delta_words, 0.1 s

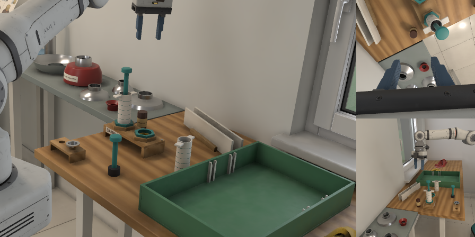R -63 306 1489, -5 99 11, -93 0 -36, 52. Camera 639, 3 36 93, 100 -9 0

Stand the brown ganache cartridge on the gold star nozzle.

R left 4 down 43 away 13 cw 6
